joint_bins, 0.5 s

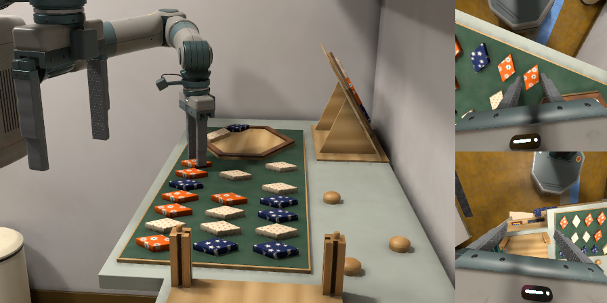R joints 120 46 -92 118 -62 98 -107, 475 -217 263, 0 0 -100, 0 100 0, 128. L joints 107 80 -111 138 -91 85 -78, 384 390 34, 0 0 -100, -70 71 0, 52. Torso joints 590. Base. Camera 940 -812 500, -35 88 -32, 93 37 0

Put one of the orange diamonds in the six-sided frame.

128 128 128 128 128 128 128 255 128 128 128 128 128 128 128 23 128 128 128 128
